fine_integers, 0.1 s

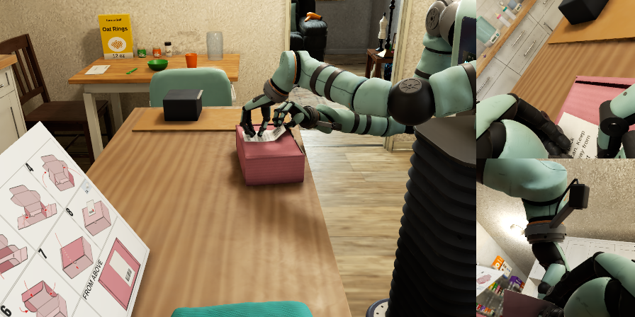R 534 -113 957, 68 67 -31, 45 -4 89, 0, tips 13 34 104, 18 44 104, 4 43 103. L 598 -102 945, 0 0 -100, -91 42 0, 6, tips 12 -30 104, 18 -48 105, 4 -48 105. Base. Camera 746 934 1363, -9 -90 -42, -99 11 -2
53449,-11348,95666,12755,19775,16671,0,1261,3396,10424,1754,4396,10447,395,4319,10347,59830,-10182,94539,-16833,26482,13,559,1177,-3019,10390,1759,-4829,10505,361,-4847,10499,0,0,0

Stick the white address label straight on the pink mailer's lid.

53454,-11324,95804,12729,19773,16687,0,1480,4221,10077,1696,3718,10148,396,4338,10348,59869,-10116,93787,-16858,26454,6,668,1373,-2891,10417,1758,-4848,10511,361,-4849,10474,4,-16,-1
